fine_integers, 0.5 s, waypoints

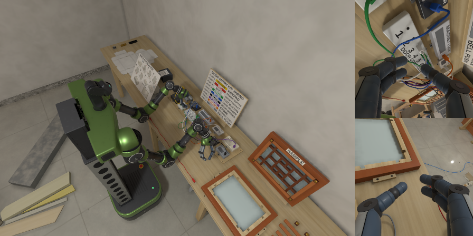R 505 -399 163, -42 -64 -64, -91 29 30, 22, tips 0 -20 145, 12 18 146, -12 19 146. L 675 77 142, 15 -49 -86, 78 -48 41, 22, tips 0 20 146, 12 -19 147, -12 -19 147. Base. Camera 20 -798 1360, 33 52 -79, 85 -53 0
50452,-39853,16347,14736,-17510,3081,2176,0,-2009,14516,1152,1827,14618,-1152,1926,14607,67511,7688,14189,23225,11922,-1191,2209,0,2016,14567,1152,-1915,14693,-1151,-1891,14671,0,0,0

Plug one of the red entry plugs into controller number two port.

50478,-39857,16330,14741,-17513,3090,2137,0,-2013,14512,1151,1784,14567,-1152,1919,14612,54523,14059,18190,26344,15344,4648,2181,0,2090,14531,1152,-1879,14683,-1151,-1956,14659,2,-18,-1
